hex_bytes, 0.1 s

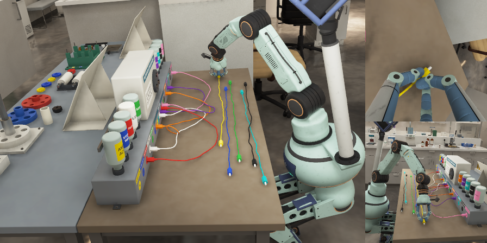R 138 744 1939, 4 82 57, 89 -28 35, 10, tips 0 -13 147, -10 -6 127, -12 7 148. Base. Camera 767, -4 47 88, 100 9 0

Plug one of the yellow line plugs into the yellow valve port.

800800800800800800FFF80082C7FC8008008008397E27E4800800800
